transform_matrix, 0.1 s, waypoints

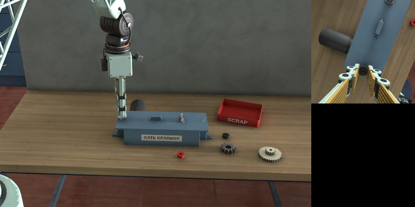R 551 -342 116, 0 0 -100, -97 -22 0, 24. Base. Camera -731 -521 884, 87 3 -50, 4 -100 1
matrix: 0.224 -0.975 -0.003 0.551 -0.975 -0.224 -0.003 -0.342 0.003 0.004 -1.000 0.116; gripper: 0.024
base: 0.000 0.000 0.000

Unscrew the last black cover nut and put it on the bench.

matrix: 0.206 -0.978 0.000 0.552 -0.978 -0.206 0.000 -0.309 0.000 -0.001 -1.000 0.134; gripper: 0.022
